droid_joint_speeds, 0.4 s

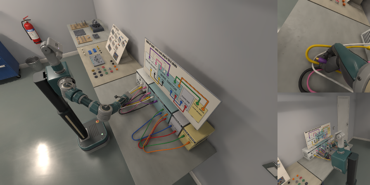R joints 77 61 -103 95 109 -54 -45, 446 -220 867, -27 -12 -95, 30 93 -21, 5, tips 16 31 124, 16 59 125, 6 44 70, -10 40 62, -21 40 56. Torso joints 751. Base. Camera 210 -992 1979, 32 57 -76, 88 -48 1

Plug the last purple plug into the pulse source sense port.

[0.02, 0.01, 0.01, 0.02, 0.00, -0.02, 0.01, 1.00, 0.000, 0.005, -0.001, 0.000, -0.002, -0.001, 0.000, 0.001, -0.009, 0.001, 0.002, -0.008, -0.001, -0.002, -0.007, 0.000, 0.000, 0.000, 0.000]
